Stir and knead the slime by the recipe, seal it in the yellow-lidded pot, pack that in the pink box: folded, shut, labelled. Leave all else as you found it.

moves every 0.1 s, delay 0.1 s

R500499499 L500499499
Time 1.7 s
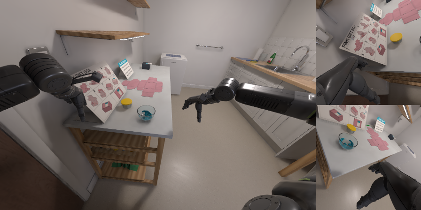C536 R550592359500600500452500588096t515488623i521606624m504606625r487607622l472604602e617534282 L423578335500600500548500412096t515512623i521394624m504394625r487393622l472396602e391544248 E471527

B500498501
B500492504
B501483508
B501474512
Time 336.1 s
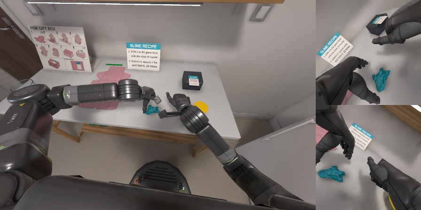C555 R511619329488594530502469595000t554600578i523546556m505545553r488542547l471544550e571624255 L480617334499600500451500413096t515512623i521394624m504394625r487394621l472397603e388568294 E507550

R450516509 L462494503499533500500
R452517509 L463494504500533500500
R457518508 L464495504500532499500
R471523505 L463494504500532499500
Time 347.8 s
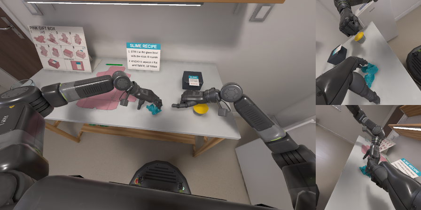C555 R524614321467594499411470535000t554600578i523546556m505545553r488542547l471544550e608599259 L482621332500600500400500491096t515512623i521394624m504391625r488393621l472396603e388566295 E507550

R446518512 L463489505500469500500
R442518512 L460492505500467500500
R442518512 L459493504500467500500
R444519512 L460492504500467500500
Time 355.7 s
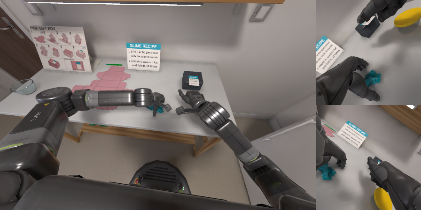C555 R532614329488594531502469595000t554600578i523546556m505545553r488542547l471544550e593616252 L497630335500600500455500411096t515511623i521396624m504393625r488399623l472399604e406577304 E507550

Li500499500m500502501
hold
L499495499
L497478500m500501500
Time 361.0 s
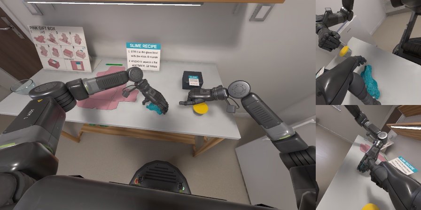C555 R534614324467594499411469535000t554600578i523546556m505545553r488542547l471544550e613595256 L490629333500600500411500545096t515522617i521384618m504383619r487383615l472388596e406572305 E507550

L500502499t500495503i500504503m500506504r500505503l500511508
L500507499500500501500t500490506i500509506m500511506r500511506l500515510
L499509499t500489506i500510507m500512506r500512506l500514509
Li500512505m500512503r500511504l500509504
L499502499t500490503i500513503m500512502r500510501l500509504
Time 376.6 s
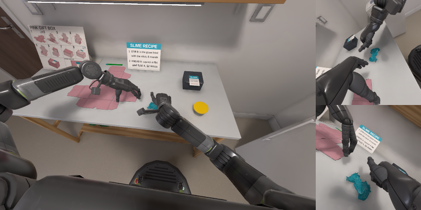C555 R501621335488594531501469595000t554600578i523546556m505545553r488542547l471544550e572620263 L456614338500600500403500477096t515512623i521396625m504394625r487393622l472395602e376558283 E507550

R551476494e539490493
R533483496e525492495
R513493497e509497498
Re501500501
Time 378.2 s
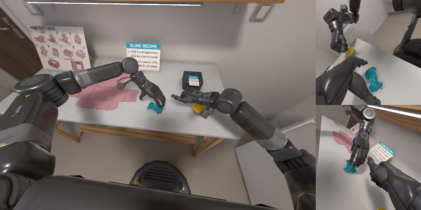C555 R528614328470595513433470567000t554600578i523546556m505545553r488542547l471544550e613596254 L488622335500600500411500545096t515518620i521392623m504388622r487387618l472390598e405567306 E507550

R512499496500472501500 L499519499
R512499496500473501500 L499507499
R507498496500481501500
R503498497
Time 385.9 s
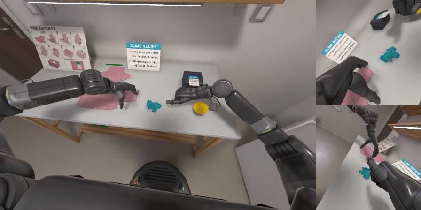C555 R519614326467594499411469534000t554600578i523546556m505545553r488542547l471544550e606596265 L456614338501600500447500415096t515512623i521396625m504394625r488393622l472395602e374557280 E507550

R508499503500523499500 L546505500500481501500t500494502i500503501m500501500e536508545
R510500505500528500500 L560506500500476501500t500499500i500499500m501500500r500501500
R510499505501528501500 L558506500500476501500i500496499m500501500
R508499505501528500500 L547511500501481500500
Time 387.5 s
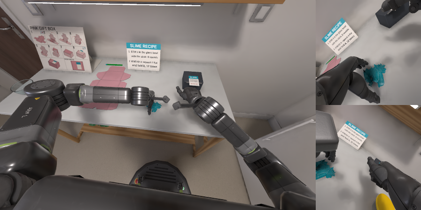C555 R530614335488594531502469595000t554600578i523546556m505545553r488542547l471544550e594612258 L486628338500600500488500401096t515511623i521396625m504395625r488394622l472396603e404569305 E507550

hold
hold
R499500499
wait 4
L501504499t500490501i500506500m500506500r500505500l500502501
L501508499t500485501i500512500m500512500r500510500l500506503
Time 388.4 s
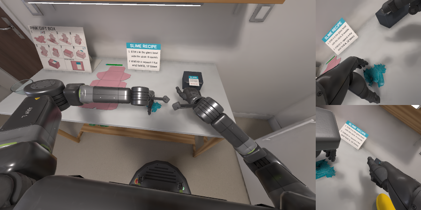C555 R529614335488594531502469595000t554600578i523546556m505545553r488542547l471544550e594612258 L486628338500600500488500401096t515511623i521396625m504395625r488394622l472396603e404570305 E507550

Lt500484501i500513500m500513500r500512500l500507503
L500501499501500500500t500487500i500512500m500513500r500512500l500504502
L501499499t500487500i500513500m500513500r500512500
L501499498t500486500i500514500m500512500r500512500l500502501
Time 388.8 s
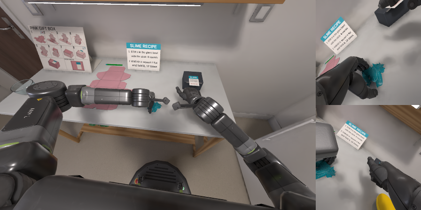C555 R529614335488594531502469595000t554600578i523546556m505545553r488542547l471544550e594612258 L486630338500600500488500401070t515494624i521410625m504408625r488407622l472403606e405571305 E507550

L502499498t500486500i500513500m500512500r500512500l500500501
L502499497i500511500m500512500r500512500l500502501
L502499497t500498500i500504500m500510500r500511500l500506503
L502499497t500499500i500504500m500505500r500505500l500511503
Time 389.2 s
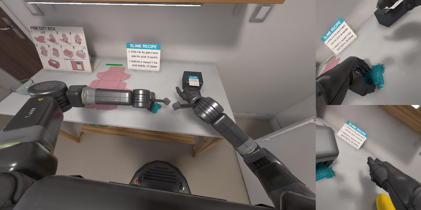C555 R529614335488594531502469595000t554600578i523546556m505545553r488542547l471544550e594612258 L487630338500600500488500401037t515478624i521427625m504425625r488424622l472405607e405571306 E507550

L502499497t500498499m501500500r500506500l500513502
L502499497t501486497i500508499m500502499l500515500
L502499497t502476493i500513497m500506498r500505500l500516500
L502499497t502476493i500513497m500507498l500512500
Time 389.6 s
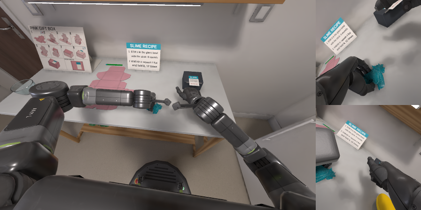C555 R529614335488594531502469595000t554600578i523546556m505545553r488542547l471544550e594612258 L487630337499600500488500401032t515475624i521430625m504428625r488430622l473420610e406572306 E507550

L502499497t501487496i500509498r500504500l500509500
L502498498t500499501i500503500m500503501r500504500l500506500
L502498498t499505503r500505500l500505500
L502499497t499507503i500500501m500501501r500504500l500504500
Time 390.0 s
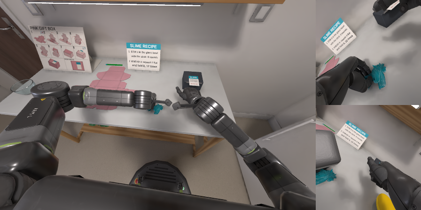C555 R529614335488594531502469595000t554600578i523546556m505545553r488542547l471544550e594612258 L488630336500600500488500401007t516459620i521439624m504434624r488435622l472434609e407572306 E507550

Lt500506502m500501500r500504500l500504500
L501499497t500505502r500503500
L502499497t500504501
Lt500504501i500499500l500501500
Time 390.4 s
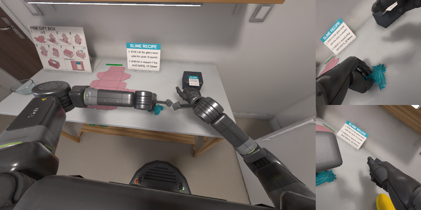C555 R529614335488594531502469595000t554600578i523546556m505545553r488542547l471544550e594612258 L489630335500600500488500401014t515466623i521439625m504435624r488440622l472438609e407572306 E507550

L501499498m500500501r500501500
hold
Lt500502501
hold
Lt500502501i500499501
Lt500511502i500490503m500490502r499489503l499490501
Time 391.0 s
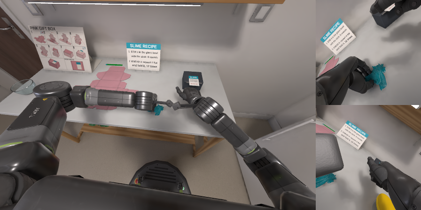C555 R529614335488594531502469595000t554600578i523546556m505545553r488542547l471544550e594612258 L489630335500600500488500401018t515470624i521437625m504435625r488441622l472439609e407572306 E507550

Lt500529502i500474503m500473502r499472503l498472500
Lt500537500i500465500m500466501r500461500l497464496
Lt501534497i500465496r501467498l500473494
Lt500519496m500482497l502486494
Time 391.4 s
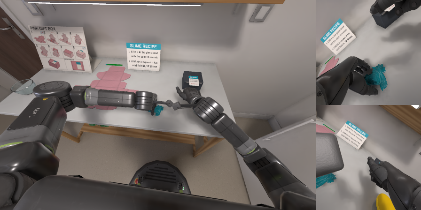C555 R529614335488594531502469595000t554600578i523546556m505545553r488542547l471544550e594612258 L489630335500600500488500401078t515500626i521407628m504407628r487409624l470408608e408572307 E507550

Li500492498m500489498r500489498l502492496
Lm500494498l501493496
Lm500498500
hold
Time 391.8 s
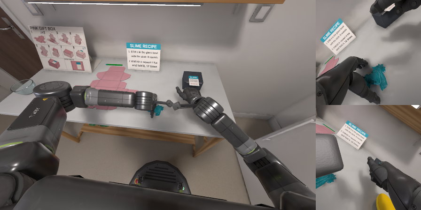C555 R529614335488594531502469595000t554600578i523546556m505545553r488542547l471544550e594612258 L489630335500600500488500401096t515513623i521394624m504394625r487394622l472397603e408572306 E507550

L499495500
L497478500500502500500
R496500499 L492462500500505500500e486476499
R477506500e483505509 L484465501500515499500
R455514501e466511515 L477480501500526499500
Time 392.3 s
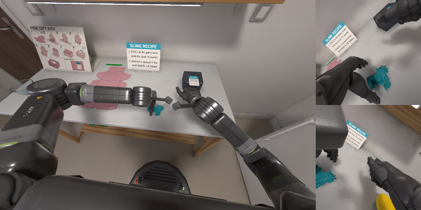C555 R529614334488594531502469595000t554600578i523546556m505545553r488542547l471544550e593613258 L488622335500600500485500401096t515513623i521394624m504394626r487393622l473397603e405567306 E507550

R442518502e454514516 L470491502500532500500
R440519501e451513513 L467495503500533500500
R442518501e452510511 L467495503499534500500
R446518501e455508508 L469494502499533500500
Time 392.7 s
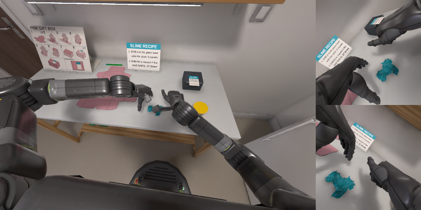C555 R508621335488594531502469595000t554600578i523546556m505545553r488542547l471544550e577618264 L477617336500600500446500416096t515513623i521394624m504394626r487393622l473397603e388560296 E507550

R458522501e466506502 L470494503500532499500
R472526500e479506496 L471495503500531499500
R487526499e491506493 L471495503500531500500
R496523499e499505492 L472494503500531500500
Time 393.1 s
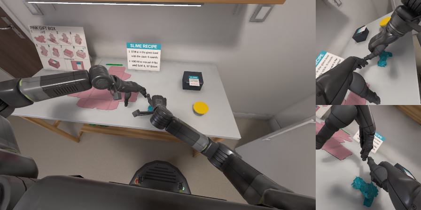C555 R490631336489594531502469595000t554600578i523546556m505545553r488542547l471544550e563620265 L464615338500600500414500449096t515513623i521394624m504394626r487393622l473397603e378555286 E507550

R501519499e502504493 L480495502500523499500
R501516499 L492498500500511499500
R501514499
R501514499
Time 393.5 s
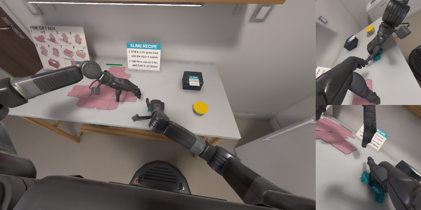C555 R488640336488594531502469595000t554600578i523546556m505545553r488542547l471544550e563622262 L456614339501600500402501478096t515513623i521394624m504394626r487393622l473397603e376556283 E507550

R502513499 L501499499
hold
hold
hold
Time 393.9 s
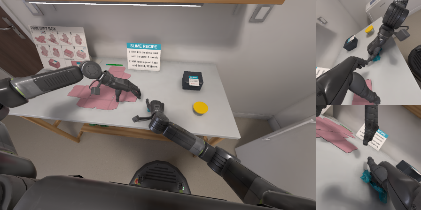C554 R488640337488594532502468595000t554600578i523546556m505544553r488542546l471544550e562623262 L456614339501600500402501478096t515513623i521394624m504394626r487393622l473397603e376556284 E507550

R503495499
R504472498e500494510
R513457499e506491513
R525454497500500501500e515491510
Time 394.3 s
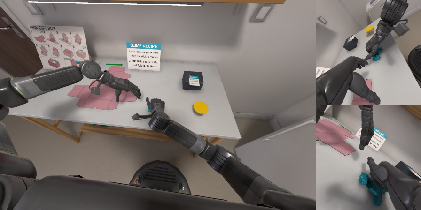C555 R490631336488594531502469595000t554600578i523546556m505545553r488542547l471544550e563620265 L456614339501600500402501478096t515513623i521394624m504394626r487393622l473397603e376555283 E507550

R538464495e527492503
R547470494e535492498
R552474494e540491494
R553474493e541490493
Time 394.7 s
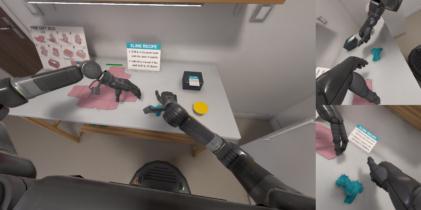C555 R508618334488594531502469595000t554600578i523546556m505545553r488542547l471544550e577617264 L456614339501600500402501478096t515513623i521394624m504394626r487393622l473397603e376556283 E507550

R538481495
R517491497
hold
hold
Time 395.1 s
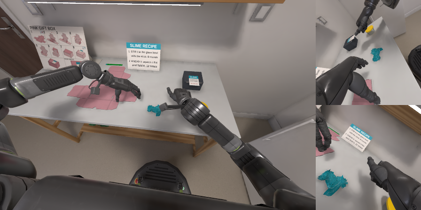C555 R518613333488594531502469595000t554600578i523546556m505545553r488542547l471544550e584615263 L455614339501600500402501478096t515513623i521394624m504394626r487393622l473397603e376555283 E507550

hold
hold
R502499499
R503499500 L502499498
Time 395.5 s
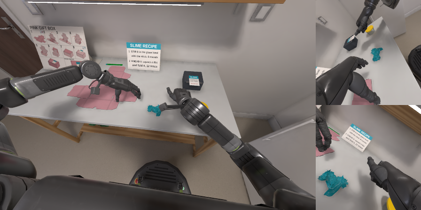C555 R518613333488594531502469595000t554600578i523546556m505545553r488542547l471544550e584615263 L455614339501600500402501478096t515513623i521394624m504394626r487393622l473397603e376555283 E507550

hold
hold
hold
R519493496496498498500 L522501497500506500500t500504497i500495497m500495497r500495497l500496498
R538489494492495495500 L544503494500511501500t500505497
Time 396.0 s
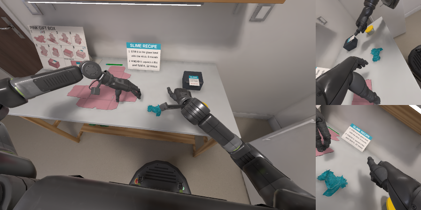C555 R518613333488595530501470595000t554600578i523546556m505545553r488542547l471544550e586614263 L456614338501600500402501478096t515513623i521394624m504393626r487393622l473397603e377556285 E507550

R550487494490494494500 L557504493500514501500t500504498l500496497
R550487493490493494500e538475496 L556504493500514501500l499496497
R547486493490493494500e536473495 L553504492501515500500
R542487493491494494500 L549506492501514500500
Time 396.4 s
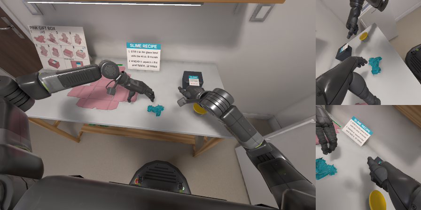C555 R538608330494599516491483598000t554600578i523546556m505545553r488542547l471544550e601604261 L478616336499600499400499498096t515517621i521389621m504389623r487388619l472392599e391558299 E507550

R527491495494497496500 L537512494500510500500
L523519496500506500500
R501499499 L509525498e511511505
R499499499 L502525499e505510501
